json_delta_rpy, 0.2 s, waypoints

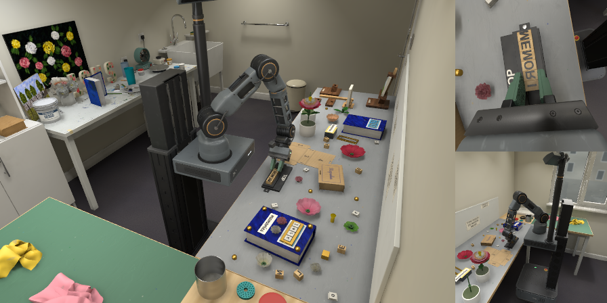R 315 122 845, -3 -65 -76, -100 5 -1, 25. Base. Camera 653 -1017 1677, -39 76 -53, 90 43 -5

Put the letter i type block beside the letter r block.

{"arm": {"position": {"x": 0.0, "y": 0.0, "z": -0.1}, "grip": 0.38}}
